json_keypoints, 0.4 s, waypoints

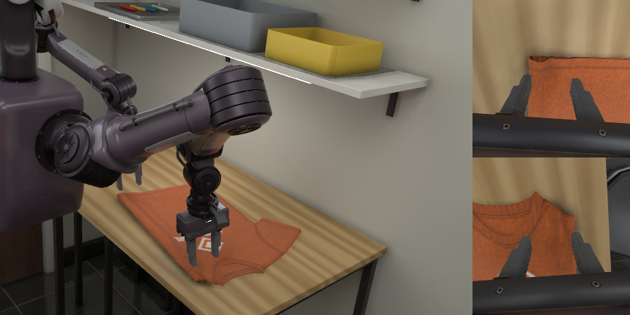R 341 -270 57, 12 -2 -99, -97 22 -12, 49. L 431 139 57, 12 -2 -99, 97 -22 12, 48. Base. Camera -406 -981 722, 70 61 -37, 68 -72 10
{"right": {"points": [326.6, -267.8, 176.5, 374.3, -277.8, 61.5, 307.5, -262.9, 53.2]}, "left": {"points": [416.8, 141.6, 176.1, 463.9, 131.4, 61.1, 398.2, 146.1, 52.8]}, "base": [0.0, 0.0, 0.000]}

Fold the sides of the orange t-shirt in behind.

{"right": {"points": [343.3, -271.1, 197.4, 387.2, -280.7, 80.4, 317.2, -265.2, 75.0]}, "left": {"points": [434.3, 138.6, 197.1, 477.1, 129.2, 79.8, 407.2, 144.8, 75.0]}, "base": [-0.1, 0.0, 0.000]}
